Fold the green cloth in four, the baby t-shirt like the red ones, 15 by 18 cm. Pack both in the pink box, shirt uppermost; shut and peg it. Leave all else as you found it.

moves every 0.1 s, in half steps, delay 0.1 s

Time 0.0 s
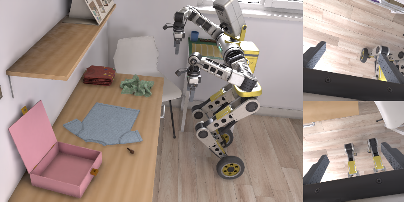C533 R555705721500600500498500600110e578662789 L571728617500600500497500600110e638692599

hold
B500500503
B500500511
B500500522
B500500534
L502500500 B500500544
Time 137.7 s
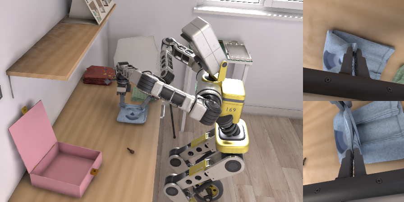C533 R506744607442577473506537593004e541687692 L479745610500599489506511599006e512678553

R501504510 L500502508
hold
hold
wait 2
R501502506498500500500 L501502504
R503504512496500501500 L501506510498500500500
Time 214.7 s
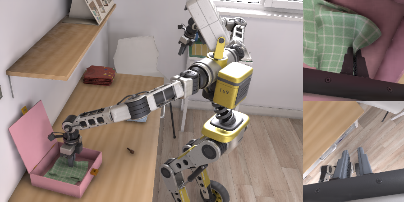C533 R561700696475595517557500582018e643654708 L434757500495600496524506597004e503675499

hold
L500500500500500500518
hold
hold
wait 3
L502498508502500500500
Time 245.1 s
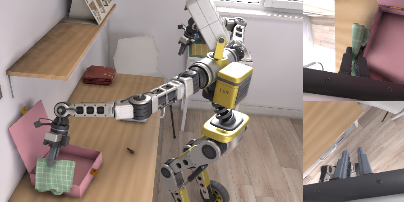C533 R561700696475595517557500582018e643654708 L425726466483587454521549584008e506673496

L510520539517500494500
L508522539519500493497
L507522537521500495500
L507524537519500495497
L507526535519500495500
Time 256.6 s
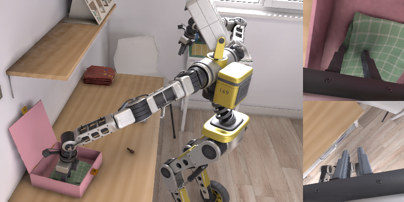C533 R561700696475595517557500582018e643654708 L432758478485599504516499599032e504678498

L500504500500500500497
hold
L500506500500500500497
hold
L500506500498500499497
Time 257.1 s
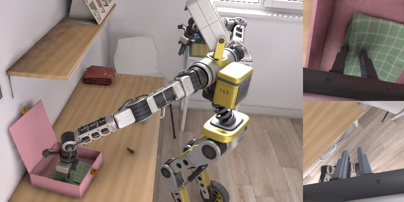C533 R561700696475595517557500582018e643654708 L432758478485599504516499599027e504678498

hold
L500504500500502500497
hold
L500506500500500500497
hold
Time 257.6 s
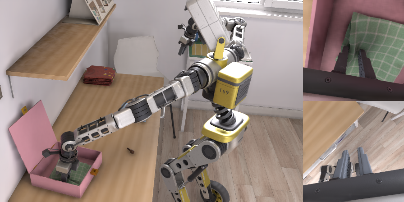C533 R561700696475595517557500582018e643654708 L432758478485599504516499599019e504678498

L500504500500500498497
hold
L500506500500500500497
hold
L500506500498500500497
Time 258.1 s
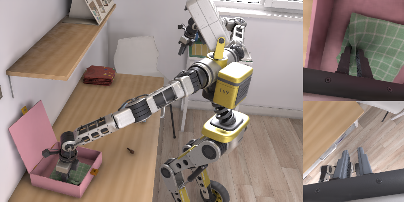C533 R561700696475595517557500582018e643654708 L432758478485599504516499599014e504679498

hold
L500506498500502500497
hold
L502506500500500498500
hold
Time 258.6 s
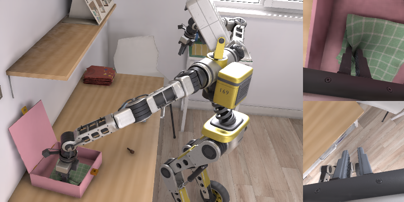C533 R561700696475595517557500582018e643654708 L432758478485599504516499599009e504678498

hold
hold
L500504500
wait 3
L500500500
L502496500
L502490500
L500484500500502500500
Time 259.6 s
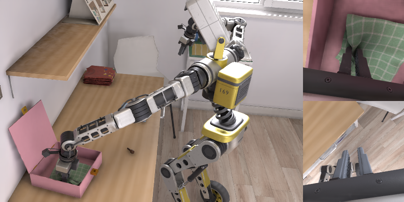C533 R561700696475595517557500582018e643654708 L432758478486599503516499599009e504678498

L500478500500502502500
L498478499499502504500
L496478499500504506500
L496480501501504506500
L496486501
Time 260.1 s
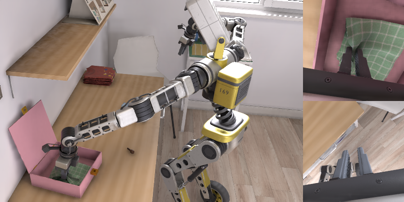C533 R561700696475595517557500582018e643654708 L432752478482598504519500598009e507675495

L498492500500502502500
L498496500
hold
hold
hold
L494500501500502502500
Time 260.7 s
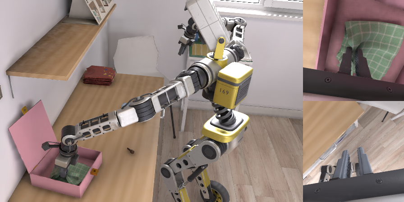C533 R561700696475595517557500582018e643654708 L431750478481598504520499598009e508674494

L488500501501504506500
L482502502500506508500
L480504501501508510500
L482512502500510508500
L486520501500510506500
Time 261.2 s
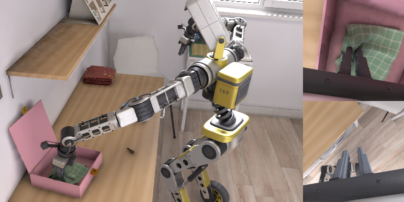C533 R561700696475595517557500582018e643654708 L427751479475597506525500597009e507675495

L492524502499506504500
L498522499
L500518500
L500512500
L500506500
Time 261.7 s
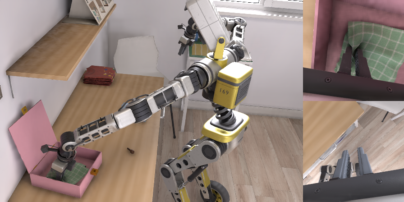C533 R561700696475595517557500582018e643654708 L426756479473596507529501596009e505678497

hold
hold
hold
L500500500500500500515
hold
hold
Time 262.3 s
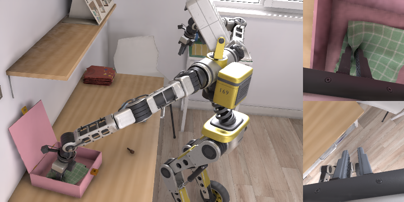C533 R561700696475595517557500582018e643654708 L426757479473596507528501596025e504678498

hold
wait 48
L498498490
L496496483500502500500
L496488483
L497476488
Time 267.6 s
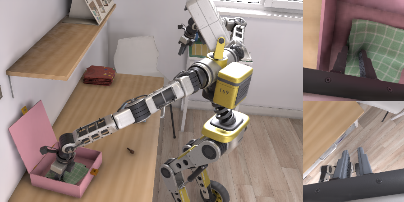C533 R561700696475595517557500582018e643654708 L425756477473596507529501596024e503680499

L499464494
L500456498
L502454500
L502456501
L503460505
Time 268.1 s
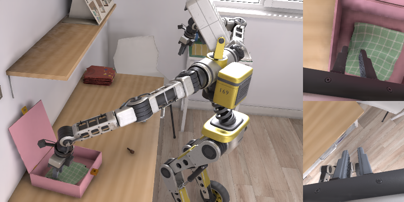C533 R561700696475595517557500582018e643654708 L425746476473596507529501596024e505676496

L503462505500498498500
L508464506499498496500
L511468510499498494500
L516468513500498494500
L518470516501498496500
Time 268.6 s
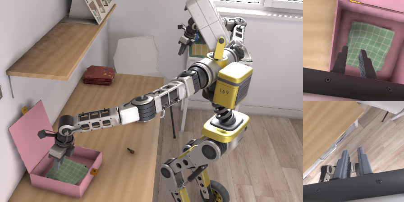C533 R561700696475595517557500582018e643654708 L427736477476597506528501596024e509672493

L523470519499498496500
L526472522499498494500
L529474524500498494500
L531476525500500494500
L536478528499498494500e532492481
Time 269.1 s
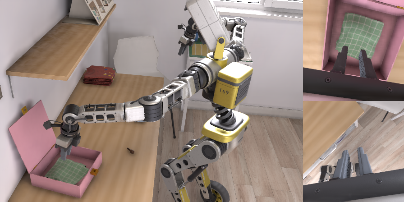C533 R561700696475595517557500582018e643654708 L434728483480598505526500597024e516669488

L536478530499498496500e532494481
L536482530501498496500e531494484
L536486528500498494500
L529490524
L518494516
